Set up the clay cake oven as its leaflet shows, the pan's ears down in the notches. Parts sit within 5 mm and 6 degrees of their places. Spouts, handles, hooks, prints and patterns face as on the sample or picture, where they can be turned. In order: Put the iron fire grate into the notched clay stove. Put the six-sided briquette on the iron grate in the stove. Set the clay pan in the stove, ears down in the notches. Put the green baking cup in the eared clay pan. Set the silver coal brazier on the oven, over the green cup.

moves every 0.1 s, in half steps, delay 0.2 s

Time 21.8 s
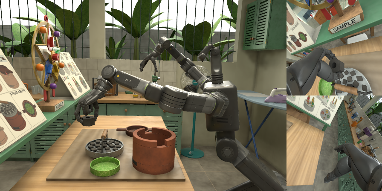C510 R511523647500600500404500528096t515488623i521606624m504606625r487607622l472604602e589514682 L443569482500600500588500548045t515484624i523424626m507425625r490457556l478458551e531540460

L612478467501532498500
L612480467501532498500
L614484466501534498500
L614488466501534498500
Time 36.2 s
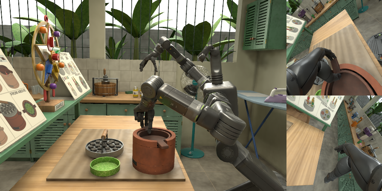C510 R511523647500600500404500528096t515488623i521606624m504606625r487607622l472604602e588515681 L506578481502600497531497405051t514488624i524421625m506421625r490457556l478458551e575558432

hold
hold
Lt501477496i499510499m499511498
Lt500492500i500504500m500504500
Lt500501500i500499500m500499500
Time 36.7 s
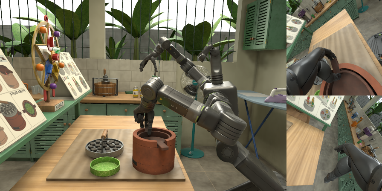C510 R511523647500600500404500528096t515488623i521606624m504606625r487607622l472604602e588515681 L506579481502600497531497405051t514488624i524421625m506421625r490457556l478458551e576558432

Lt500501500i500499500
Lt500501500i500498500m500498500
Lt500501500i500498500m500498500
Lt500505500i500495500m500494500r500501501l500501501
Li500494500m500494500r500502504
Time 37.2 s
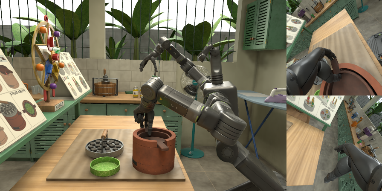C510 R511523647500600500404500528096t515488623i521606624m504606625r487607622l472604602e588515681 L506579481502600497531496405056t514491624i524419625m506419625r490457556l478458551e575558432

Lt501502500i500496500m500496500l500502505
L503496503r500501507l500501504
hold
L501496503t500499500r500500504l501501503
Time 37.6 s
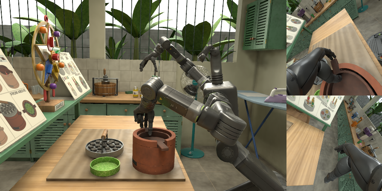C510 R511523647500600500404500528096t515488623i521606624m504606625r487607622l472604602e588515681 L506579481502600497531496405066t514495625i524414625m506413625r490459559l478460553e575558432

L501496503r500500502l501501503
hold
Lr500500501l500500502
L502486501502500501500
L502468501
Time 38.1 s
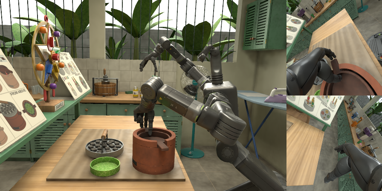C510 R511523647500600500404500528096t515488623i521606624m504606625r487607622l472604602e588515681 L506578481502600497531496405065t515494624i524413625m506413625r490460565l479461558e575558432

L497446495503496503500t500495500i500505500m500506500
L489428482505490504500t500489500i500511500m500511500
L476434463503480503500t500489500i500512500m500512500
L464462444502470501500t500489500i500512500m500512500
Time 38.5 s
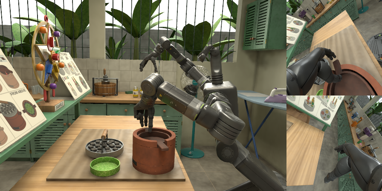C510 R511523647500600500404500528096t515488623i521606624m504606625r487607622l472604602e588515681 L506575481502600498531497405065t515493625i524414625m506413625r490460566l478461559e574558433

L455488431500462500500t500490500i500512500m500512500
L451498425500460500500t500490500i500506500m500505500
L451500425500458500500t500495500i500506500m500506500
L450500427499460502500t500496500
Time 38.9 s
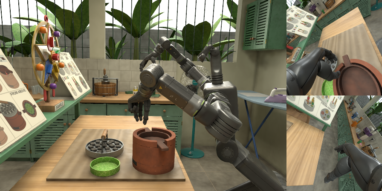C510 R511523647500600500404500528096t515488623i521606624m504606625r487607622l472604602e588515681 L499565471500600500549500413033t515479625i524430626m506430626r490460566l478461559e571556433

L452500428497460501500t500497499m500502499
L450500427497460501500t501488497i499506498m500505498r500500498l501499499
L452510428497460501500t500498500i499501500m500501500r499500500l501500500
L453528430497460501500t500494499i499503499m500504499r500500499l500500499
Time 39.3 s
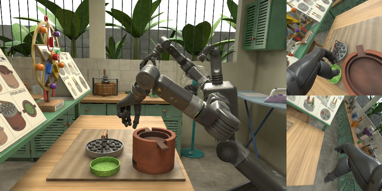C510 R511523647500600500404500528096t515488623i521606624m504606625r487607622l472604602e588515681 L489565455500600501571500430021t515472624i524436626m506436625r490460566l478461559e570555434

L464556444500468500500t499504501i500497501m500498501r500500501l500500501
L480586466500482500500
L494600487499492502500
Re499500502 L501596498e530516493
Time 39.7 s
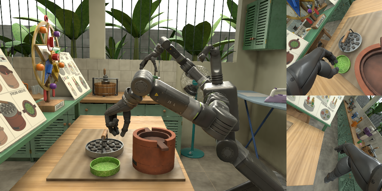C510 R511523647500600500404500528096t515488623i521606624m504606625r487607622l472604602e588515681 L479571442501600501587500451012t515466623i523439625m506439624r490460565l479461559e568555434

L504574501e520514496
L501548503
L504528501
hold
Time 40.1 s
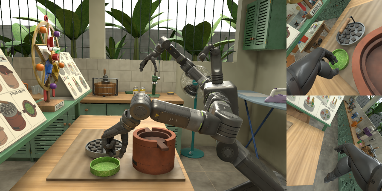C510 R511523647500600500404500528096t515488623i521606624m504606625r487607622l472604602e588515682 L478588440500600500589500454018t515470624i523436626m506436625r490460566l479461560e573557433

L501500503
hold
hold
L502510501t500498500i500503500m500503500
L502526501t500496500i500506500m500505500
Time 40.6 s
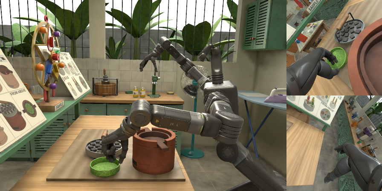C510 R511523647500600500404500528096t515488623i521606624m504606625r487607622l472604602e588515682 L478594440500600500589500454018t515470624i523436626m506436625r490460566l479461560e574558433

L502532501t500496500m500505500
L502528501t500496501i500506500m500505500
L502516501t500497501i500506500m500505500
Lt500496500i500506500m500505500
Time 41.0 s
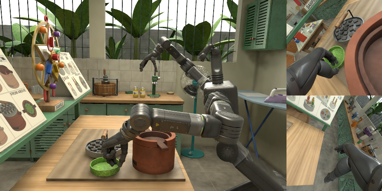C510 R511523647500600500404500528096t515488623i521606624m504606625r487607622l472604602e588515682 L478598440500600500589500454010t515467624i523441626m506441625r490460566l479461560e575558433

Lt500494500i500505500m500506500
Lt500493499
Lt500495498i499504498m500502498
Lt501490496i498506497m499503497r500500498l500500498
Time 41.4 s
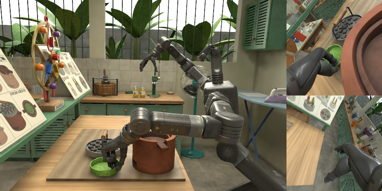C510 R511523647500600500404500528096t515488623i521606624m504606625r487607622l472604602e588515682 L478601440500600500589500454001t515463625i524447626m507447626r490460566l479461560e575558432

Lt502485494i498508496m499506496r500500497
Lt502485494r500500497l501500497
Lr500500497
L503486503r500500497l501499498
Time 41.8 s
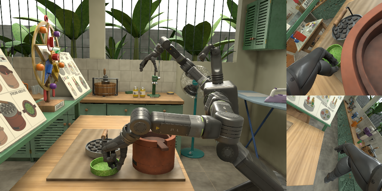C510 R511523647500600500404500528096t515488623i521606624m504606625r487607622l472604602e588515682 L478601440500600500589500454000t515462625i523448626m506447625r490459565l479461559e575558432

L503468503t502486495r500500497l500500498
L504442501
L508418502r500500497l500500498
L513400504
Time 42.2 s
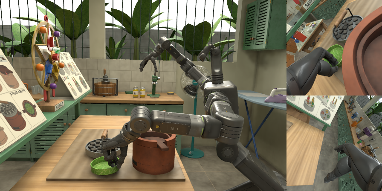C510 R511523647500600500404500528096t515488623i521606624m504606625r487607622l472604602e588515682 L478598440500600500589500454000t515461624i524448625m506447625r490460561l479460555e575558432

L520392509m499507496r500499497l500499498
L524388510
L527390509
L540398513r499499499l500499499
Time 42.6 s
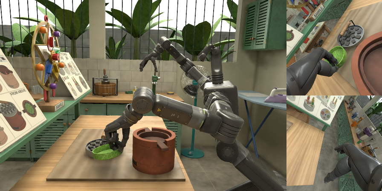C510 R511523647500600500404500528096t515488623i521606624m504606625r487607622l472604602e588515682 L480580440500600500589501454000t515461624i524448625m506447625r490459558l479460553e573557433

L561414520
L582438527e525516494
Re503496499 L598468530i498508497r500498499l500499499e543532491
L607488533
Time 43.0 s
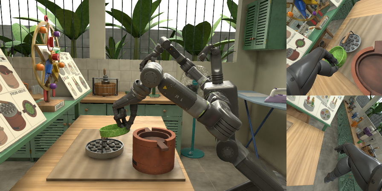C510 R510523647500600500404500528096t515488623i521606624m504606625r487607622l472604602e588515682 L488561443500600500589501454000t515461624i524448625m506447625r490458556l478459552e572555433

L608496535
L606500535
L596502534
L574512526
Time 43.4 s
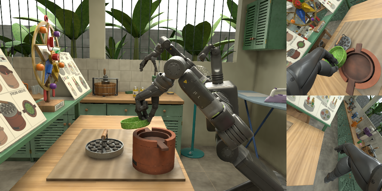C510 R511522647500600500404500528096t515488623i521606624m504606625r487607622l472604602e588515682 L505556448499600500589501454000t515461624i524448625m506447625r490457556l478458551e582562432

L545524517e546516502
L520524509
L507514504
hold
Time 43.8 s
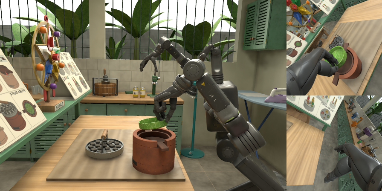C510 R511523647500600500404500528096t515488623i521606624m504606625r487607622l472604602e588515682 L523559454499600500589501454000t515461624i524448625m506447625r490457556l478458551e593568432

hold
hold
L500506500
L501514498
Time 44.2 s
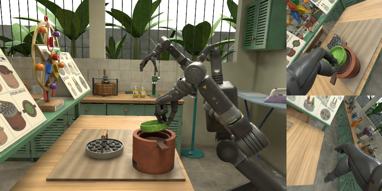C510 R511523647500600500404500528096t515488623i521606624m504606625r487607622l472604602e588515681 L524561454500600500589500454000t515461624i524448625m506447625r490457556l478458551e595569432

L501524498
L500530500
L501538503
L501542503
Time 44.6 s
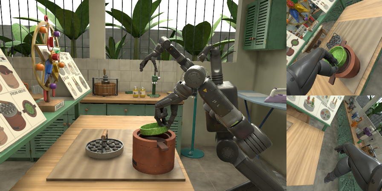C510 R511523647500600500404500528096t515488623i521606624m504606625r487607622l472604602e588515681 L524565453500600501589500454000t515461624i524448625m506447625r490457556l478458551e597570432

L501536503
L499526502
L499512502
hold
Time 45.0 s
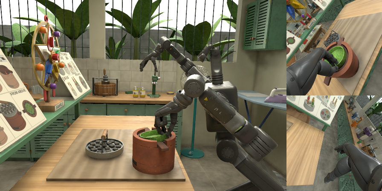C510 R511523647500600500404500528096t515488623i521606624m504606625r487607622l472604602e588515681 L524573453500600500589500454000t515461624i524448625m506447625r490457556l478458551e603573433

L501498503
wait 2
Lt501493498i499504498m500504498
Lt500499500i500501500m500501500
Lt500501500i500499500m500499500
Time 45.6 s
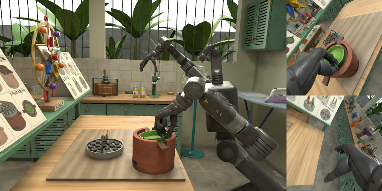C510 R511523647500600500404500528096t515488623i521606624m504606625r487607622l472604602e588515681 L524574453500600500589500454000t515461624i524448625m506447625r490457556l478458551e604573434

Lt500501500i500498500m500498500
Lt500502500i500498500m500498500
Lm500498500
Li500498500
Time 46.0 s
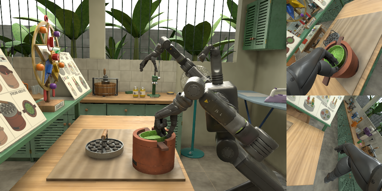C510 R511523647500600500404500528096t515488623i521606624m504606625r487607622l472604602e588515681 L524574453500600500589500454002t514464624i524447626m506445625r490457556l478458551e604573434

Lt501499500i500497500m500499500r500501502l500500503
Lm500499500r500504504l501502505
Lr500502505l500501503
Ll501503504
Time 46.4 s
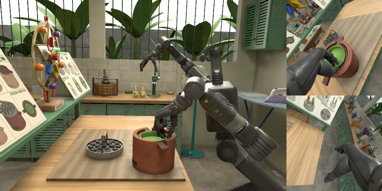C510 R511523647500600500404500528096t515488623i521606624m504606625r487607622l472604602e588515681 L524574453500600501589500454006t515464625i524444626m506443625r490457557l478458552e604573434

Lr500500502l501502503
Lr500500502
L501496503r500500502l500500502
L499480502r500500502e486496498
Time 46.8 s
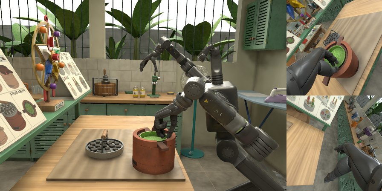C510 R511523647500600500404500528096t515488623i521606624m504606625r487607622l472604602e588515681 L524574453500600500589500454006t515464624i524443626m506443625r490459561l479461557e604573434

L494462504t500502500i500498500m500498500r500500502l500500502e470490495
L472450516498494499500t500508500i500492500m500492500r500500502
L446454529498488499500t500513500i500487500m500487500r500500502
L421472544500482500500t500512500i500488500m500488500
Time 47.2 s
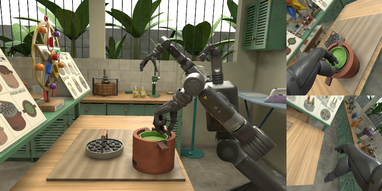C510 R511522647500600500404500528096t515488623i521606624m504606625r487607622l472604602e588515682 L524570453500600501589501454006t515464624i524442626m506442625r490459564l478461559e601572433

L406490549500478500500
L401500552500476500500e425462503
L401502552500476500500
L401502552499478502500
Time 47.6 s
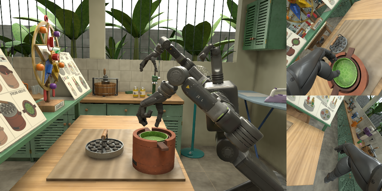C510 R511523647500600500404500528096t515488623i521606624m504606625r487607622l472604602e588515682 L507565462501600500594500466034t515478624i524429626m506428625r490459566l478461560e589564431

L401502552499478502500
L403504552499478502500
L403508552499476502500
L404514551499476502500
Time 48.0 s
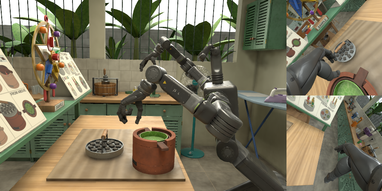C510 R511523647500600500404500528096t515488623i521606624m504606625r487607622l472604602e588515682 L489565471501600500598499479035t515478624i524428626m506428625r490459566l478461560e572556433

L404520549499478502500
L412526545499480502500e427478537
L426532539499482502500
L454534525499486502500
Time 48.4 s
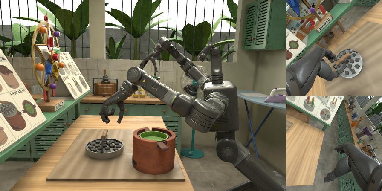C510 R511523647500600500404500528096t515488623i521606624m504606625r487607622l472604602e588515682 L469568481501600500600499495035t515478624i524428626m506428625r490459566l478461560e554550440

L481534513
R504498501 L497520503
hold
hold
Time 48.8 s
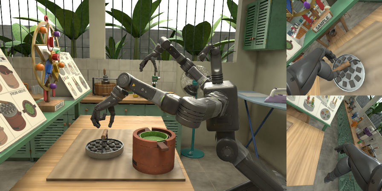C510 R510523647500600500404500528096t515488623i521606624m504606625r487607622l472604602e588515682 L458576486501600500600499504035t515478624i524428626m506428625r490459566l478461560e546548445

hold
L501510503
L502522501t500496500i500504500m500503500
L502530501t500494500i500506500m500505500
L502530501t500494500i500506500m500505500
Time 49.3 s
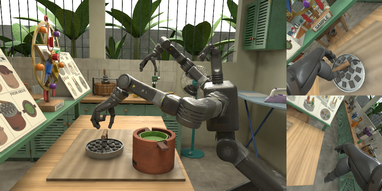C510 R511523647500600500404500528096t515488623i521606624m504606625r487607622l472604602e588515682 L458577486500600500600500504035t515478624i524428626m506428625r490459566l478461560e546549445

L504528501t500495500i499506500m500505500
L504522501t500495500i499506500m500505500
Lt500501500i500506500m500505500
L502502501t500501500i500506500m500505500
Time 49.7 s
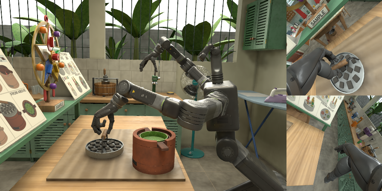C510 R511523647500600500404500528096t515488623i521606624m504606625r487607622l472604602e588515682 L458583486500600500600500504023t515472625i524434626m506433625r490459566l478461560e547551444

Li500501500m500505500
Lm500505500
Lt500498500i500502499m500501500
Lt501488497i499508498m500504498r500500499l501500499
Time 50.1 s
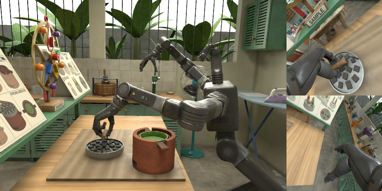C510 R511523647500600500404500528096t515488623i521606624m504606625r487607622l472604602e588515682 L458586486500600500600500504018t515473625i524440626m506439625r490459566l478461560e548551444

Lt502478493i498512496m500508495r500500497l501500497
Lt503473490i497514495m499512494
Lr500500497l501500497
Li498514495r500500497l501499497
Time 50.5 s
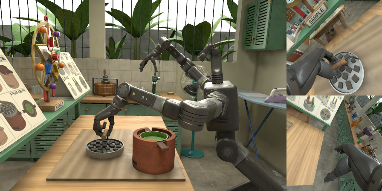C510 R511523647500600500404500528096t515488623i521606624m504606625r487607622l472604602e588515682 L458586486500600500600500504014t515470624i524442626m506441625r490459564l479461558e548551444

hold
L502492501r500500497l500500498
Li497515494l500500498
Lr500499497l500500498
hold
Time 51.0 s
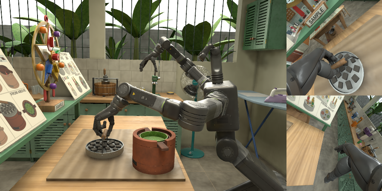C510 R510523647500600500404500528096t515488623i521606624m504606625r487607622l472604602e588515682 L458586486500600500600500504013t515470624i524442626m505441625r490460560l479460554e548551444

Ll500499499
hold
L503482503r499499499l500499499
L504462501
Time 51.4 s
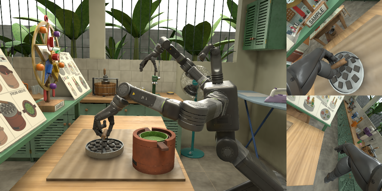C510 R511523647500600500404500528096t515488623i521606624m504606625r487607622l472604602e588515682 L458586486500600500600500504013t515470624i524442626m505441625r490459557l479460552e548551444

L509436499500498500500
L516410495500496500500
L526394490500492500500
Re498502499 L534388486500490500500e501472503
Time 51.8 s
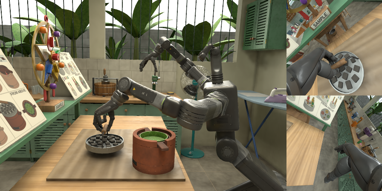C510 R510523647500600500404500528096t515488623i521606624m504606625r487607622l472604602e588515682 L459578486500600500600500505013t515470624i524442626m505441625r490458556l478459551e547550444

L546390481500490500500e506472500
L554394476500488500500e509474499
L569412468498488499500
L586440461498488499500
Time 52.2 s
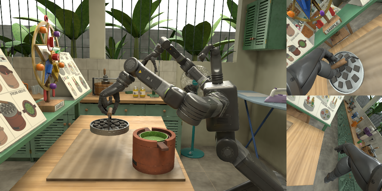C510 R511523647500600500404500528096t515488623i521606624m504606625r487607622l472604602e588515682 L465560483500600500599500511013t515470624i524442626m505441625r490458556l478459551e548545444

L599466454500488500500
L604484452500488500500
L607492451501488498500
L607496451499488497500
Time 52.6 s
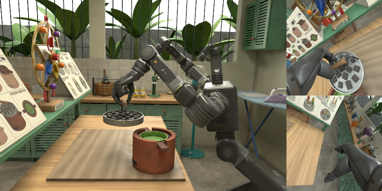C510 R511523647500600500404500528096t515488623i521606624m504606625r487607622l472604602e588515682 L483547474499600500598501520013t515470624i524442626m505441625r490458556l478459551e554545440

L594496457499490497500
L574496467500492500500
L556496476
L547498479501496498500
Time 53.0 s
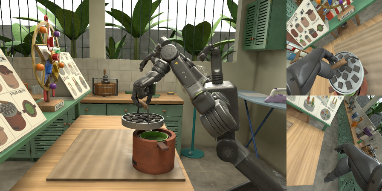C510 R511523647500600500404500528096t515488623i521606624m504606625r487607622l472604602e588515682 L503547464500600500596500528013t515470624i524442626m505442625r490458556l478459551e567552435

L539504483499496497500e533514494
Re503496499 L532514487e539512492
L521516494
hold
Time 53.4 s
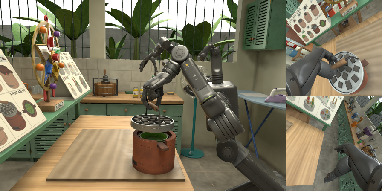C510 R511523647500600500404500528096t515488623i521606624m504606625r487607622l472604602e588515682 L511548460500600500595500530013t515470624i524442626m505441625r490458556l478459551e574556433

L501496503
hold
hold
Lt502475491i496516494r500499499l500499499
